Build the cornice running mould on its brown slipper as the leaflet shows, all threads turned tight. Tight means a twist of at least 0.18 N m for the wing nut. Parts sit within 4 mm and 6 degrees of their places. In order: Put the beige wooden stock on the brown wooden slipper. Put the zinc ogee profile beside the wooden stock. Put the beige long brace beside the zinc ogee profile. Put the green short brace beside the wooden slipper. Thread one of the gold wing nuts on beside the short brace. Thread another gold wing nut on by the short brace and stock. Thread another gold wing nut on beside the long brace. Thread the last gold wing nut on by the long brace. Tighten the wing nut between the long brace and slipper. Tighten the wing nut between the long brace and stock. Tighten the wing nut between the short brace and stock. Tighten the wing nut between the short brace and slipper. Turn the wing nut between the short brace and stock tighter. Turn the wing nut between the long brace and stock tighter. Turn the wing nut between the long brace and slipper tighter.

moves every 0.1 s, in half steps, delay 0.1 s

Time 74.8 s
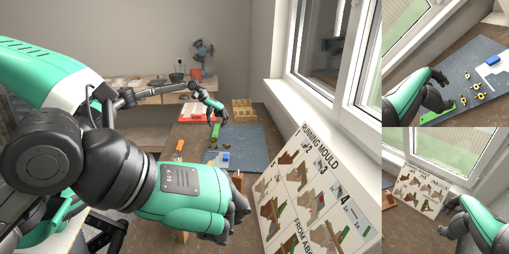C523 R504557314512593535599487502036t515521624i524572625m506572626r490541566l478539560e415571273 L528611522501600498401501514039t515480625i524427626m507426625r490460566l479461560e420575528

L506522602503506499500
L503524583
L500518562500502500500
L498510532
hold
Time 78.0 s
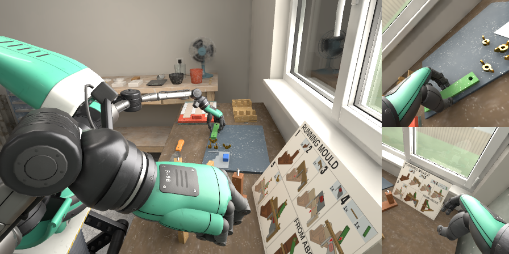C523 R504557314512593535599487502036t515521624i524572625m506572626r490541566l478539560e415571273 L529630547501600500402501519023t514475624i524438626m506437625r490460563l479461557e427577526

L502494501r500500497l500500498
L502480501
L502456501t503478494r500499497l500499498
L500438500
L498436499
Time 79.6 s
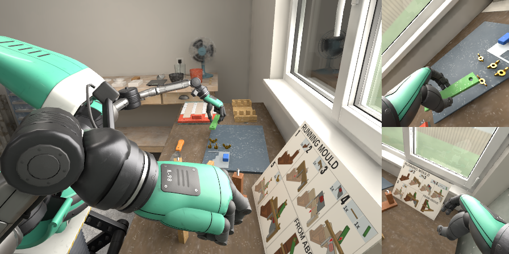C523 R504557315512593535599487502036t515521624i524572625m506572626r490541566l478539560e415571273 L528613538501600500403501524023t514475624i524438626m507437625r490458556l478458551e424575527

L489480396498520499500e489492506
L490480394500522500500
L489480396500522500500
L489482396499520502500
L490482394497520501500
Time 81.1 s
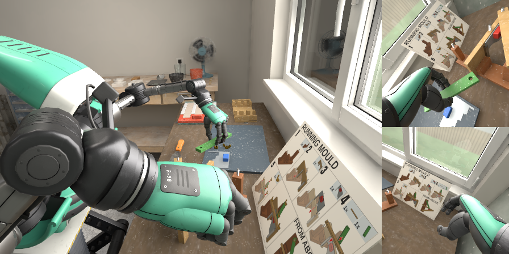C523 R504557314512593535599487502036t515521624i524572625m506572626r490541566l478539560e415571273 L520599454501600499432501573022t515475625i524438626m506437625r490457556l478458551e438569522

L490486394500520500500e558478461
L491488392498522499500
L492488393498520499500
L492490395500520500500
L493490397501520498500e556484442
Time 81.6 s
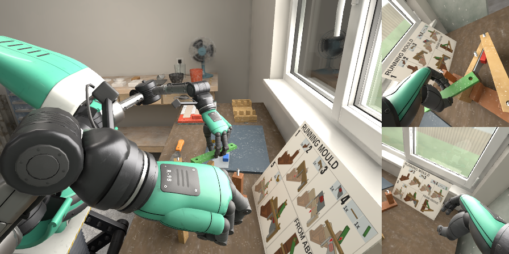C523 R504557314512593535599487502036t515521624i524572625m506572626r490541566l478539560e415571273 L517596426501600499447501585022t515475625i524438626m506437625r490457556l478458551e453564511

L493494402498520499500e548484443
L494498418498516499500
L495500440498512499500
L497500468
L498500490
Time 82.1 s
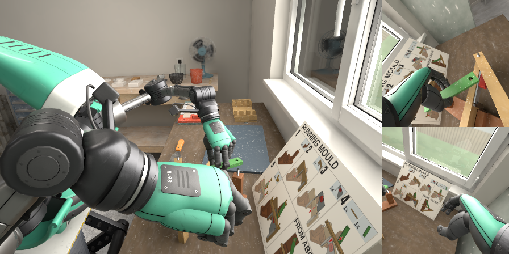C523 R504557314512593535599487502036t515521624i524572625m506572626r490541566l478539560e416571273 L516595403501600499461501592022t515475625i524438626m506437625r490457556l478458551e465561497

hold
hold
hold
hold
L501504498501504503500
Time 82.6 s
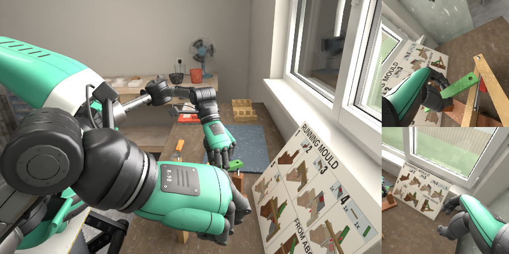C523 R504557314512593535599487502036t515521624i524572625m506572626r490541566l478539560e415571273 L515595401501600499461502592022t515475625i524438626m506437625r490457556l478458551e465562496

L504508497501506503500
L504506497501504503500
Lt502478493
hold
hold
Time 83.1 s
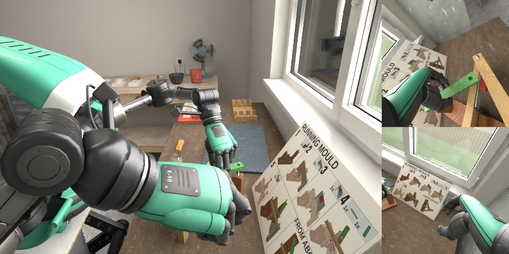C523 R504557314512593535599487502036t515521624i524572625m506572626r490541566l478539560e415571273 L516596401499600499464500593022t514475625i524438626m506437625r490457556l478458551e466562495

hold
hold
L499500502
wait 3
L500502500
L499508502500498500500
L499510502
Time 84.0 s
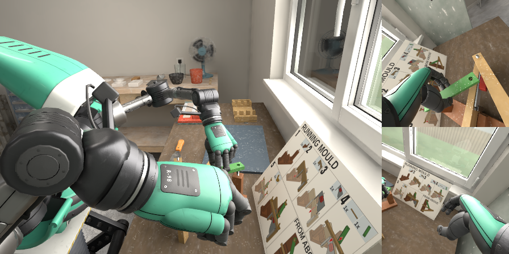C523 R504557314512593535599487502036t515521624i524572625m506572626r490541566l478539560e415571273 L516597401499600499464500593022t514475624i524438626m506437625r490457556l478458551e466563495

L500512500
L500514500
L498518499
L500520500
L500520500
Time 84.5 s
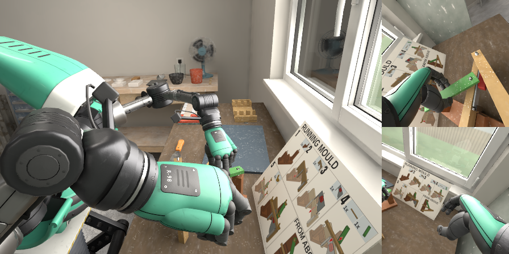C523 R504557314512593535599487502036t515521624i524572625m506572626r490541566l478539560e415571273 L516601401499600499463500593022t514475624i524438626m506437625r490457556l478458551e466564496

L500512500
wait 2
Lt501488498i499506499m500504499
Lt501500500i500500501m500501500
Lt500501500i500499500m500499500
Lt500501500i500498500m500498500
Lt500501500i500498499m500498500
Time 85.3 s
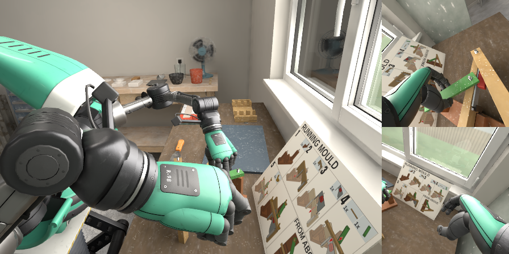C523 R504557314512593535599487502036t515521624i524572625m506572626r490541566l478539560e415571273 L516603401499600499463500593026t514477625i524436626m506436625r490457556l478458551e466565496

Lt500502500i500497500m500497500
Lt500506500i500491500m500493500r500501504l500501503
Lt501504500i500492500m500493500r500501503
Lt501500500r500502507l501502506
Lr500501504l500501504
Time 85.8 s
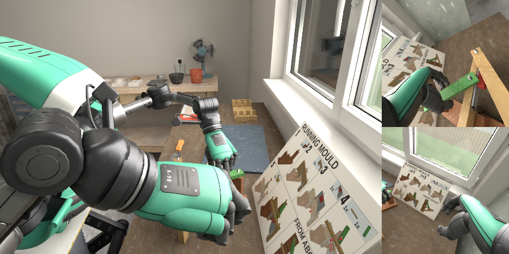C523 R504557314512593535599487502036t515521624i524572625m506572626r490541566l478539560e415571273 L516603401499600499463500593038t514482625i524428626m506429625r490458558l478459553e466565496

L499488502l500500503
L499468502r500500502l500500502e496482500
L500450500r500500502
L498444499r500500502
L498460499r500500502l501500501
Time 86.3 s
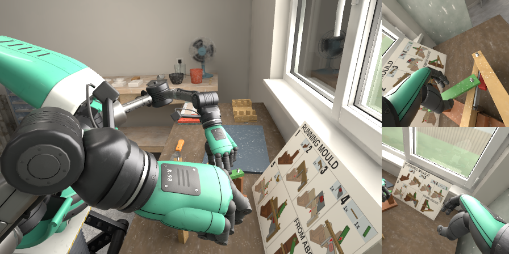C523 R504557314512593535599487502036t515521624i524572625m506572626r490541566l478539560e415571273 L516596401500600499463501593037t515480625i524427626m506427625r490459564l478461558e466562495

L500480500l501500501
hold
L500498500
hold
L501500507498496499500t500495500i500505500m500505500
L503504521500488500500t501491498i499506499m500504499
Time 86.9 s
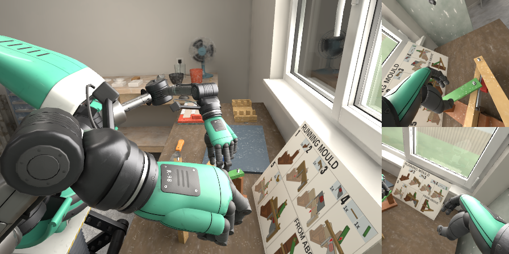C523 R504557314512593535599487502036t515521624i524572625m506572626r490541566l478539560e415571273 L516592401499600499463501593037t515479625i524427626m506427625r490459566l479461559e466561495

L508508539500478500500t500498500i500503500m500502500
L510510553500470500500t500495499i500504499m500502499
L513514563500464500500t501487497i499508498m500507498r500500498l500500498e465494541
L514516566500462500500t500499500i500502500m500501500r500501500l500500501
L514516566500462500500t499504501i500497501m500499501r500500501
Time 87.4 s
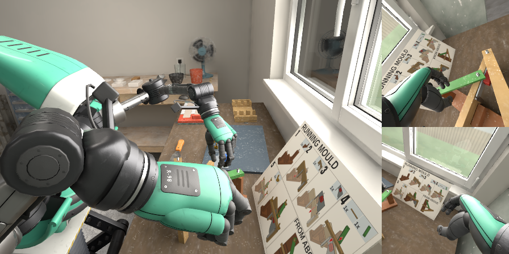C523 R504557314512593535599487502036t515521624i524572625m506572626r490541566l478539560e415571273 L518594412500600499444501583021t516470623i523435625m506433624r490459565l479461559e460561503

L514514566502462501500t499508502l500500501
L513516568502462501500
L514516568502462501500
L514516568500462500500
L514516566500462500500e473502520
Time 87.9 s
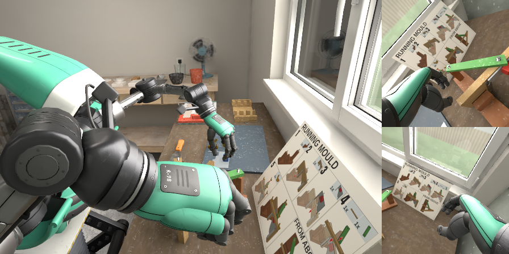C523 R504557314512593535599487502036t515521624i524572625m506572626r490541566l478539560e416571273 L522599430500600499419501558027t515474624i523432626m506432625r490460566l478461560e451562512

L514518566502462501500e474498519
L514516566502462501500
L514518566502462501500
L514518566500462500500
L513518568500462500500
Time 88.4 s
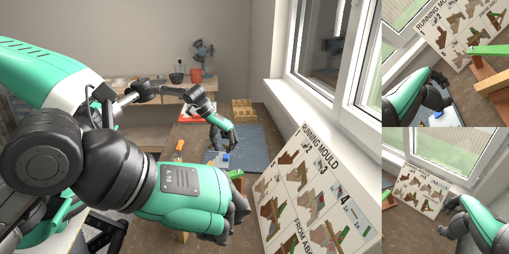C523 R504557314512593535599487502036t515521624i524572625m506572626r490541566l478539560e415571273 L526603447500600498404500527027t515474624i523432626m506432625r490460566l478461559e444563517

L513516568502462501500
L514516568502460501500
L515516567502462501500
L514518566500462500500
L514520566500462500500e494502504
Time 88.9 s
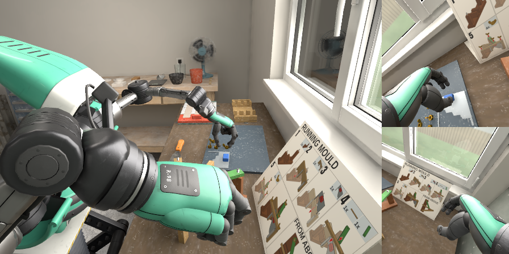C523 R504557314512593535599487502036t515521624i524572625m506572626r490541566l478539560e415571273 L530608465500600498400500492027t515474624i523432626m506432625r490460566l478461559e440566520

L514520566502462501500e497498501
L514516566502462501500
L514516566503462499500
L513520568502460501500
L514520566500462500500
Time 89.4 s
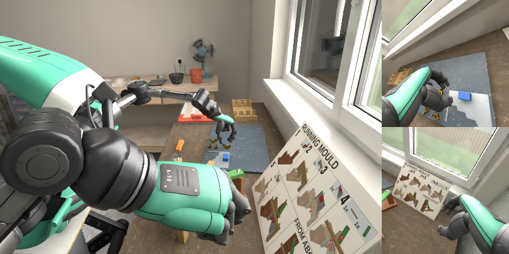C523 R504557314512593535599487502036t515521624i524572625m506572626r490541566l478539560e415571273 L534613483500600498409499458027t515474624i523432626m506432625r490460566l478461559e439567521

L514520564500464500500
L512520559502466501500
L509518546502474501500
L505512527501484498500
L501506512501492498500
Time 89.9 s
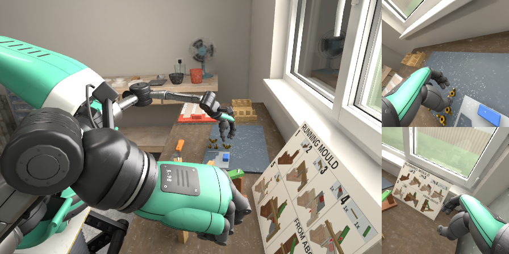C523 R504557314512593535599487502036t515521624i524572625m506572626r490541566l478539560e415571273 L537618499500600498427499432027t515474624i523432626m506432625r490460566l478461559e441569520

hold
hold
hold
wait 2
L501498498
hold
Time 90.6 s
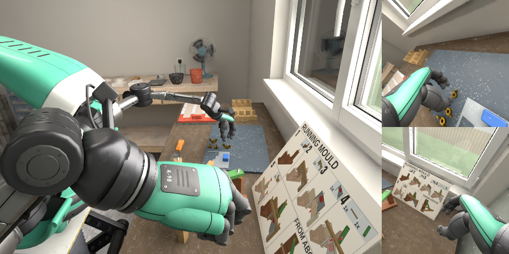C523 R504557314512593535599487502036t515521624i524572625m506572626r490541566l478539560e415571273 L538619500501600499429500429027t515474624i523432626m506432625r490460566l478461559e441569520

hold
hold
L497516501e497496501
L497530501503502499500
L497536501
L499536502
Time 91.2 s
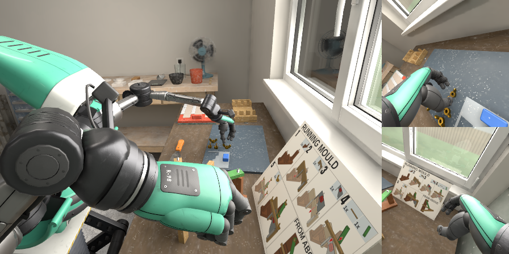C523 R504557314512593535599487502036t515521624i524572625m506572626r490541566l478539560e415571273 L538622500501600499429500430027t515474624i523432626m506432625r490460566l478461559e441569520

L499534502
L500528500
L498516499
L500504500501500498500
hold
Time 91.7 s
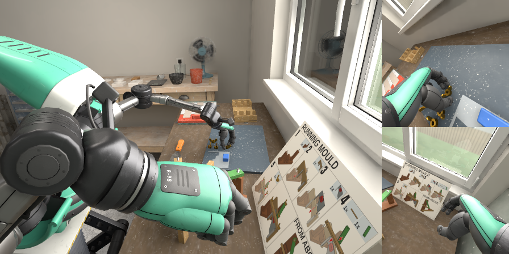C523 R504557314512593535599487502036t515521624i524572625m506572626r490541566l478539560e415571273 L537630500501600500429501430027t515474624i523432626m506432625r490460566l478461559e442571520

Lt500497500i500504500m500502500
Lt500495500i500506500m500504500
Li500506500m500504500
Lt500494500i500506500m500505500
Lt500495500i500506500m500505500
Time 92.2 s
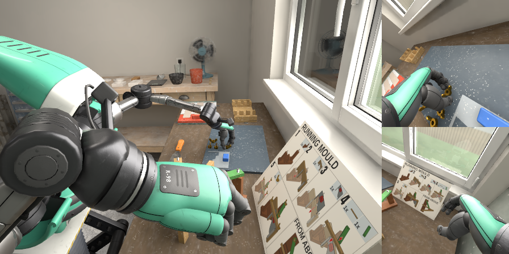C523 R504557314512593535599487502036t515521624i524572625m506572626r490541566l478539560e415571273 L537630500502600500429501430021t515472625i523437626m506436625r490460566l478461559e442571520

Lt500494499i500506499m500505500
Lt500493499i500507499m500505500
Lt500495500i500504500m500505500
Lt501498500i500501500m500501500
Lt501494498i499502499m500501499r500500499
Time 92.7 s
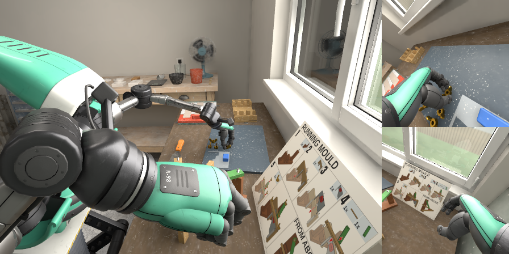C523 R504557314512593535599487502036t515521624i524572625m506572626r490541566l478539560e415571273 L538629500502600500429501430011t514469625i524444626m506442626r490460566l478461559e442571520

Lt501491497i499503498m500502498r500500497l501500497
hold
Lt501490498i499505499m500504499r500500497
Lr500500497l500500498
Ll500500498
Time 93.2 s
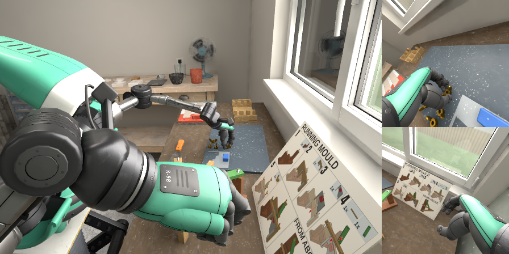C523 R504557314512593535599487502036t515521624i524572625m506572626r490541566l478539560e415571273 L537630500502600500429501430010t515468625i524443626m507442625r490460563l479461557e442571520

L499502502i499505498r500500497l500500498
L499494502r500500497l501499498
L499482502
L500466500
L500456500m499504498r500499499l500499499
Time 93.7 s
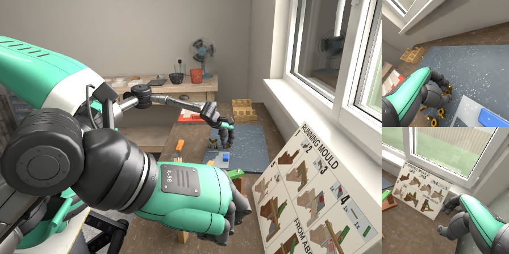C523 R504557315511593535599487502036t515521624i524572625m506572626r490541566l478539560e415571273 L537628501502600500429501430010t515468625i524444626m507442626r490460559l479460554e441571520

L501454498
L500458500t501493498i499504499m499503499r500498499
L500474500r500499500
Ll500501501
L500498500r500500501
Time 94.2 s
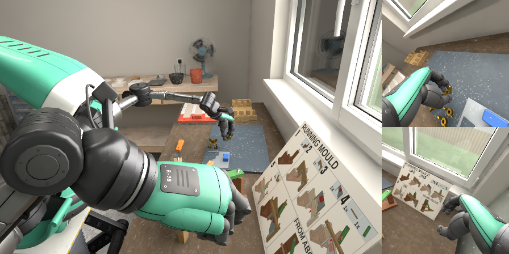C523 R504557314512593535599487502036t515521624i524572625m506572626r490541566l478539560e415571273 L537618501502600500429501430010t515468625i524443626m506442626r490458558l479459553e441569520

hold
L499498497500502500500
L499496488500508500500
L498492475500516500500
L498488462500526500500e495490502
L500486453500532500500
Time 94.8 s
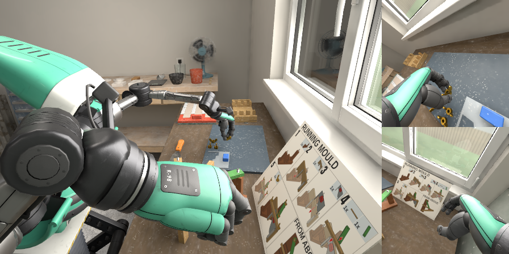C523 R504557315512593535599487502036t515521624i524572625m506572626r490541566l478539560e415571273 L537617497502600500423501436010t515468625i524443626m506442626r490458559l478460554e440568520

L499484449500536500500
L498482446500536500500
L497482446500536500500
L498482444500538500500
L499484445500538500500
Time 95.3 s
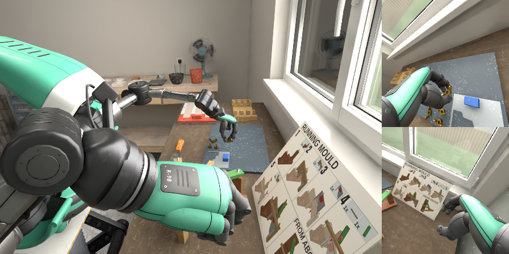C523 R504557314512593535599487502036t515521624i524572625m506572626r490541566l478539560e415571273 L537613483502600500407502464010t515468625i524443626m506442626r490458559l478460554e440567520

L499484445500536500500
L499484445500536500500
L497484446499538502500e510490493
L497484446499538502500e511486492
L499482445498536499500
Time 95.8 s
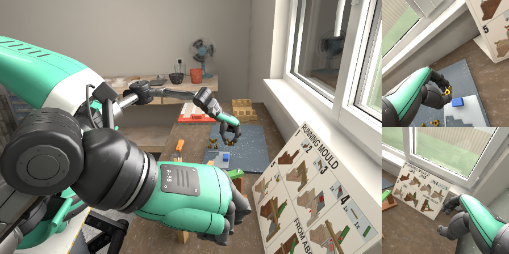C523 R504557314512593535599487502036t515521624i524572625m506572626r490541566l478539560e415571273 L536609470501600501400501495010t515468625i524443626m506442626r490458559l478460554e442566519

L499482445498536499500t500493498i499506498
L498486446500538500500t500492498
L498484446500538500500
L498484446500536500500t501492498i499505498
L498484444498536499500
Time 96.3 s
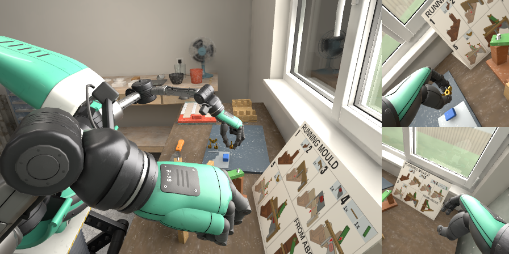C523 R504557314512593535599487502036t515521624i524572625m506572626r490541566l478539560e415571273 L536605455501600501404501529010t514468625i524444626m506442626r490458559l478460554e446564516

L497484446498536499500
L498484446500536500500
L497486446500538500500e526492477
L497486446500538500500
L498484446500536500500
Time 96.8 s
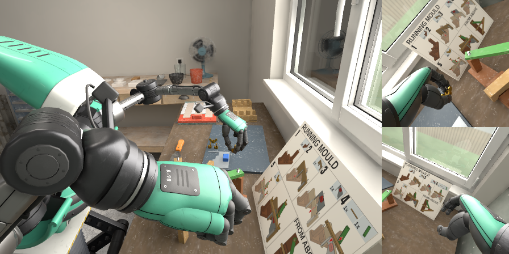C523 R504557314512593535599487502036t515521624i524572625m506572626r490541566l478539560e415571273 L535601440501600501419501559010t514468625i524444626m506442626r490458559l478460554e453563511

L497486446500536500500t502492498m500504498r499500499
L497486446500538500500l500499499
L497486446500538500500
L498486446498536499500
L497486446498536499500t502491498i498506498e528496463
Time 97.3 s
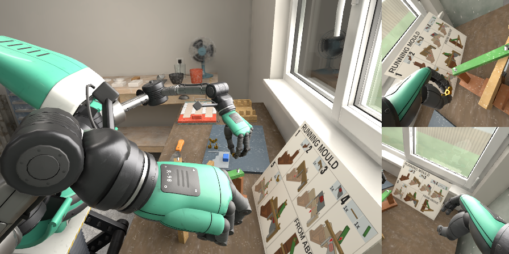C523 R504557314512593535599487502036t515521624i524572625m506572626r490541566l478539560e415571273 L535597424502600501447500585010t514468625i524444626m506443625r490458558l478459553e463564500

L496488447500536500500
L496488447500536500500r500499499
L494492451500534500500
L494498462500528500500
L495500473500520500500
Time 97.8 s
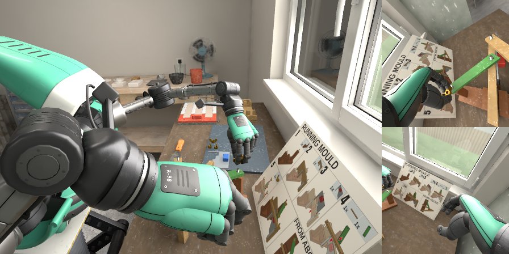C523 R504557314512593535599487502036t515521624i524572625m506572626r490541566l478539560e415571273 L534595412502600500474500597010t514468625i523444626m506443625r490457557l478459553e469564491

L497502488500510500500
L497500496500504500500
L499500502
hold
hold
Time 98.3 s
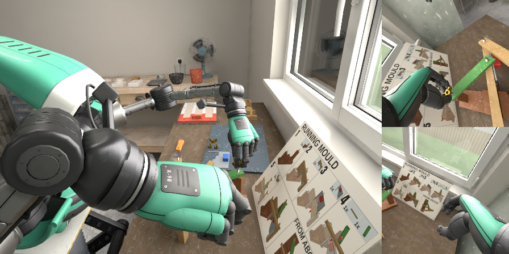C523 R504557315512593535599487502036t515521624i524572625m506572626r490541566l478539560e415571273 L533595408502600500484500599010t514468625i523444626m506443625r490457557l478459553e471564488

hold
L500504500495500502500
L499508497492500503500
L498510499492500503500
L498512499
L500514500
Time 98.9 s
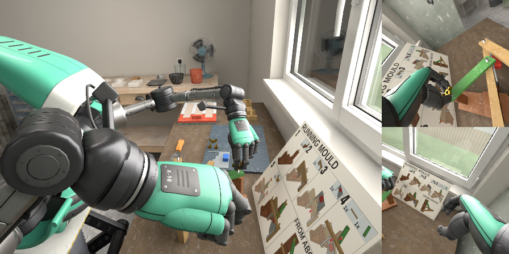C523 R504557314512593535599487502036t515521624i524572625m506572626r490541566l478539560e415571273 L533597408500600496483504599010t514468625i523444626m506443625r490457557l478459553e471566488

L500512500
L500508500
L498502499500502500500
L498502499500512500500
L500502500500524500500
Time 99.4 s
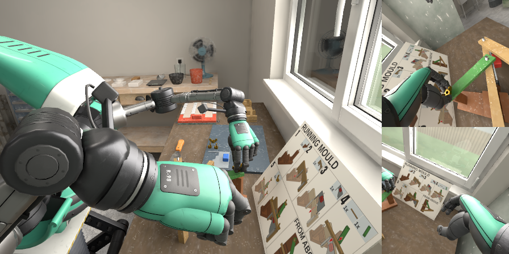C523 R504557314512593535599487502036t515521624i524572625m506572626r490541566l478539560e415571273 L533599408500600495485505599010t514468625i523444626m506443625r490457557l478459553e471568489

L500502500500532500500e512502475
L498502499500536500500t500491498m500502499
L500502500500536500500
L500502500500534500500
L500502500500528500500
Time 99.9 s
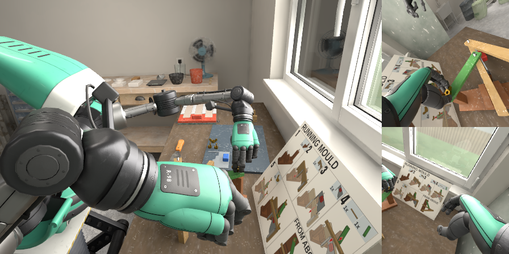C523 R504557314512593535599487502036t515521624i524572625m506572626r490541566l478539560e415571273 L533599408498600495514505599010t515468625i523444626m506443625r490457557l478459553e474569482

L500502500500522500500
L500502500500512500500
hold
hold
Lt500495499i500503499m500501500
Lt501500500i500501500m500501500
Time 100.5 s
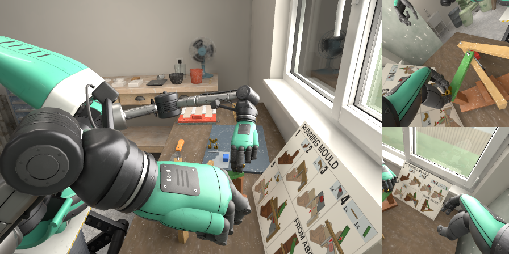C523 R504557314512593535599487502036t515521624i524572625m506572626r490541566l478539560e415571273 L533599408498600496527505596011t515469625i524444626m506443625r490457557l478459553e476569477

Lt500501500i500499500m500499500
Lt500502500i499498500m500498500
Lt500502500i500497500m500497500
Lt500502500i500497500m500497500
Lt500506500i500490500m500492500r500500502l500501502
Lt500504499m500492500l501502503
Lt500502499r501503504l500501502
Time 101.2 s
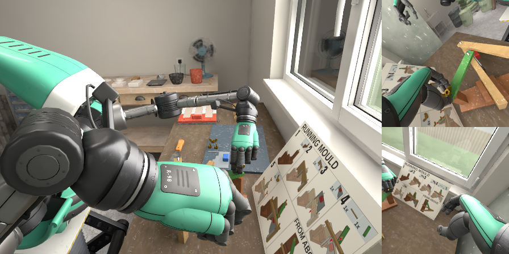C523 R504557314512593535599487502036t515521624i524572625m506572626r490541566l478539560e415571273 L533599408498600496527505596019t515473625i523439626m506438625r490457558l478459553e476569477

Lr500501503l501502503
Ll501501503
Lt500499500r500500502
L500490500r500500502l501500502
L500472500r500500502
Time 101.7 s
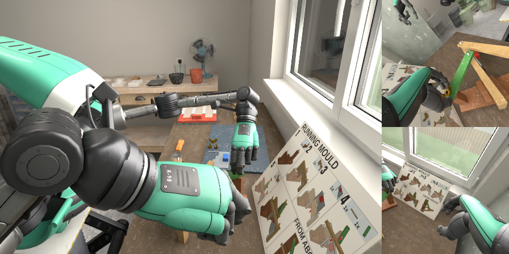C523 R504557314512593535599487502036t515521624i524572625m506572626r490541566l478539560e415571273 L533599408498600496527505596028t515475624i523432626m506432625r490459562l479461558e476569477

L498460499r500500502l500500501
L498456499l500499501
L500466500e501476489
L500484500r500501501
L499496502
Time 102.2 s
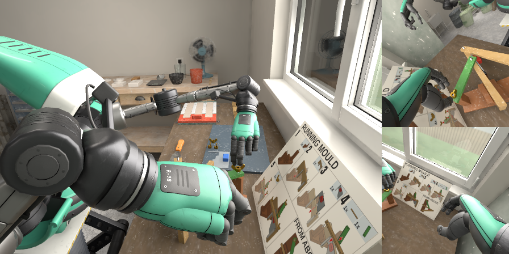C523 R504557314512593535599487502036t515521624i524572625m506572626r490541566l478539560e415571273 L533590408498600496527505596027t515474624i523432626m506432625r490459565l479461559e476564474

hold
hold
hold
L499492517500496500500
L497486540500490500500
